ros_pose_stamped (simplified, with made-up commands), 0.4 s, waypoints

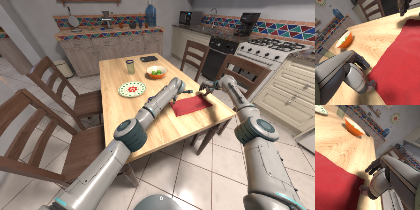R 788 -380 47, 22 6 -97, 94 24 23, 43, tips 15 19 122, 21 77 123, 4 77 123, -13 78 119, -28 79 107. L 706 -138 38, 1 0 -100, -100 2 -1, 44, tips 14 -19 122, 21 -77 123, 4 -77 123, -13 -78 119, -28 -79 107. Camera 132 -3 540, 73 -3 -69, -4 -100 0
right_pose: {position: {x: 0.7876, y: -0.3801, z: 0.0465}, orientation: {x: 0.611, y: 0.783, z: 0.093, w: 0.067}}
right_gripper: {position: 0.0433}
right_thumb: {thumb_x: 0.0146, thumb_y: 0.0187, thumb_z: 0.1218}
right_index: {index_x: 0.0208, index_y: 0.0767, index_z: 0.1229}
right_middle: {middle_x: 0.0041, middle_y: 0.0772, middle_z: 0.1229}
right_ring: {ring_x: -0.0127, ring_y: 0.0776, ring_z: 0.1192}
right_little: {little_x: -0.0278, little_y: 0.0794, little_z: 0.1069}
left_pose: {position: {x: 0.7065, y: -0.1382, z: 0.0385}, orientation: {x: -0.700, y: 0.714, z: -0.002, w: 0.002}}
left_gripper: {position: 0.0436}
left_thumb: {thumb_x: 0.0144, thumb_y: -0.0186, thumb_z: 0.1220}
left_index: {index_x: 0.0213, index_y: -0.0772, index_z: 0.1232}
left_middle: {middle_x: 0.0040, middle_y: -0.0772, middle_z: 0.1232}
left_ring: {ring_x: -0.0128, ring_y: -0.0781, ring_z: 0.1192}
left_little: {little_x: -0.0276, little_y: -0.0791, little_z: 0.1070}

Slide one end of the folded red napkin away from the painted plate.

right_pose: {position: {x: 0.7728, y: -0.3745, z: 0.0715}, orientation: {x: 0.548, y: 0.827, z: 0.105, w: 0.063}}
right_gripper: {position: 0.0503}
right_thumb: {thumb_x: 0.0147, thumb_y: 0.0147, thumb_z: 0.1218}
right_index: {index_x: 0.0208, index_y: 0.0798, index_z: 0.1229}
right_middle: {middle_x: 0.0041, middle_y: 0.0805, middle_z: 0.1229}
right_ring: {ring_x: -0.0127, ring_y: 0.0804, ring_z: 0.1192}
right_little: {little_x: -0.0278, little_y: 0.0824, little_z: 0.1061}
left_pose: {position: {x: 0.6907, y: -0.1576, z: 0.0635}, orientation: {x: -0.692, y: 0.716, z: -0.065, w: 0.061}}
left_gripper: {position: 0.0505}
left_thumb: {thumb_x: 0.0154, thumb_y: -0.0146, thumb_z: 0.1220}
left_index: {index_x: 0.0213, index_y: -0.0802, index_z: 0.1232}
left_middle: {middle_x: 0.0040, middle_y: -0.0802, middle_z: 0.1232}
left_ring: {ring_x: -0.0128, ring_y: -0.0811, ring_z: 0.1192}
left_little: {little_x: -0.0276, little_y: -0.0821, little_z: 0.1059}
